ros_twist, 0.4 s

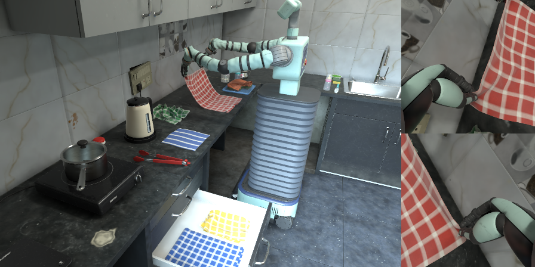R 676 -151 1041, 0 0 -100, 93 38 0, 0, tips 13 36 103, 18 46 105, 4 45 104. L 676 137 1041, 0 0 -100, -81 59 0, 0, tips 14 -38 103, 18 -45 106, 3 -44 104. Base. Camera -237 1925 1597, 36 -82 -45, -91 -41 2

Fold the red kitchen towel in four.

right_twist: {linear: {x: 0.044, y: -0.001, z: 0.006}, angular: {x: 0.00, y: 0.00, z: 0.00}}
right_gripper: {position: 0.000}
right_thumb: {thumb_x: 0.000, thumb_y: 0.000, thumb_z: 0.000}
right_index: {index_x: 0.000, index_y: 0.000, index_z: 0.000}
right_middle: {middle_x: 0.000, middle_y: 0.000, middle_z: 0.000}
left_twist: {linear: {x: 0.043, y: -0.002, z: 0.006}, angular: {x: 0.00, y: -0.01, z: 0.00}}
left_gripper: {position: 0.000}
left_thumb: {thumb_x: 0.000, thumb_y: -0.004, thumb_z: -0.002}
left_index: {index_x: 0.000, index_y: 0.005, index_z: -0.002}
left_middle: {middle_x: -0.001, middle_y: 0.004, middle_z: -0.002}
cmd_vel: {linear: {x: 0.000, y: 0.000}, angular: {z: 0.000}}
